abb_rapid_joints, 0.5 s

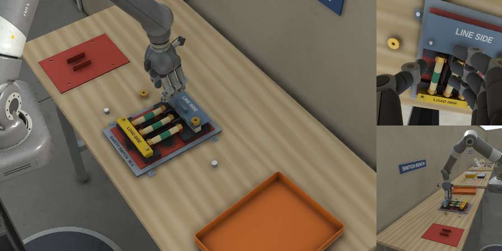R joints -47 46 -39 108 31 48 40, 561 144 988, 0 0 -100, 34 -94 0, 38, tips 0 -32 176, 30 29 178, 0 29 178, -30 29 178. Torso joints 910. Base. Camera 136 -1093 2293, 25 61 -75, 91 -42 -4
MoveAbsJ [-47.2,46.4,-39.2,108.1,30.7,48.3,40.0], vmax, fine, tool0;
g_MoveTo 37.7;
Set_thumb [0.0,-31.7,175.8];
Set_index [30.3,29.3,178.0];
Set_middle [0.0,29.3,178.3];
Set_ring [-30.3,29.2,177.9];
Set_torso [909.5];
Set_base [0.0,0.0,0.0];

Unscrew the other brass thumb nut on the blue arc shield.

MoveAbsJ [-47.5,52.3,-53.3,105.5,37.1,60.8,73.4], vmax, fine, tool0;
g_MoveTo 37.8;
Set_thumb [0.0,-31.5,175.8];
Set_index [30.3,29.1,178.1];
Set_middle [0.0,29.2,178.4];
Set_ring [-30.3,29.6,178.1];
